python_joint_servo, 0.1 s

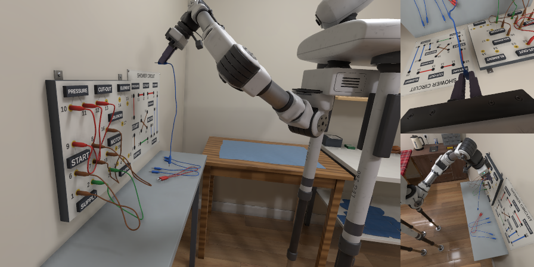R joints -34 113 55 90 -84 -103 -51, 776 -132 1307, 58 -7 -81, 13 99 1, 11. Torso joints 645. Base. Camera 615 773 1247, 0 -97 -24, -100 -1 6
arm.servo_j([-0.588, 1.971, 0.956, 1.579, -1.474, -1.796, -0.898])
arm.gripper.move(0.011)
torso.move(0.645)
base.move(0.000, 0.000, 0.000)

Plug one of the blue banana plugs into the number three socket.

arm.gripper.move(0.000)
